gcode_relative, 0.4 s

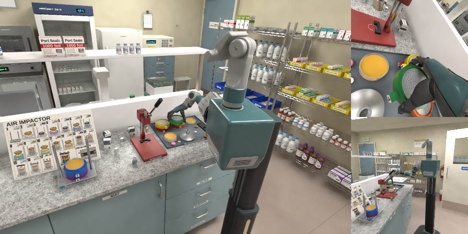R 107 -663 103, -2 0 -100, 94 -34 -2, 96, tips 10 -3 125, 32 109 119, 4 117 116, -21 112 116, -31 122 88. Base. Camera 370 620 789, -17 -88 -45, -99 16 5

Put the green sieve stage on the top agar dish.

G91 G1 X44.4 Y104.6 Z1.1 A0.1 B0.0 C11.3 S85.9
